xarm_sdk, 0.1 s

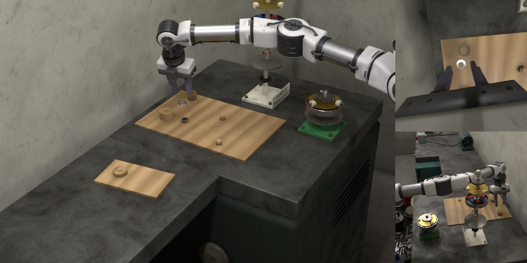R 866 -318 921, -11 -27 -96, -93 37 0, 43. Base. Camera 670 1452 1856, 7 -85 -52, -100 -7 -3
arm.set_servo_cartesian([865.9, -317.9, 920.5, 179.8, -16.8, -111.5])
arm.set_gripper_position(332)
base.move(0.0, 0.0, 0.0)

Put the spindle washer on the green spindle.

arm.set_servo_cartesian([867.3, -323.4, 919.1, 179.7, -16.9, -111.5])
base.move(-0.1, 0.0, 0.0)
